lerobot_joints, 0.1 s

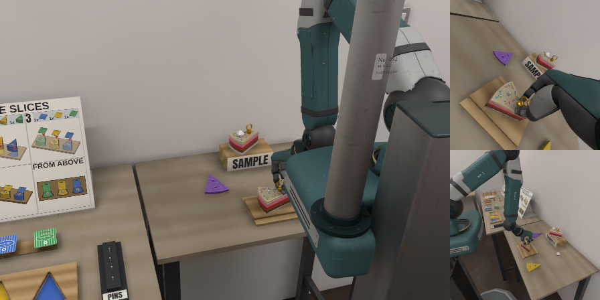R joints -15 52 141 -50 0, 405 108 70, 0 0 -100, 97 26 0, 4, tips 14 32 124, 16 59 125, 7 44 73. Torso joints 770. Base. Camera -562 445 785, 84 -16 -51, -17 -98 2
{"j1.pos": -15.0, "j2.pos": 52.2, "j3.pos": 140.9, "j4.pos": -50.2, "j5.pos": 0.2, "grip.pos": 4, "thumb_x.pos": 14.2, "thumb_y.pos": 32.4, "thumb_z.pos": 124.5, "index_x.pos": 15.7, "index_y.pos": 59.1, "index_z.pos": 125.4, "middle_x.pos": 6.9, "middle_y.pos": 43.5, "middle_z.pos": 72.7, "t1.pos": 769.8, "forward.pos": 0.0, "left.pos": 0.0, "turn_left.pos": 0.0}

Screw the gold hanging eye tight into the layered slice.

{"j1.pos": -14.9, "j2.pos": 52.2, "j3.pos": 140.8, "j4.pos": -50.1, "j5.pos": 0.2, "grip.pos": 10, "thumb_x.pos": 16.9, "thumb_y.pos": 28.9, "thumb_z.pos": 123.8, "index_x.pos": 14.8, "index_y.pos": 64.4, "index_z.pos": 125.5, "middle_x.pos": 6.9, "middle_y.pos": 43.5, "middle_z.pos": 72.0, "t1.pos": 769.8, "forward.pos": 0.0, "left.pos": 0.0, "turn_left.pos": 0.0}
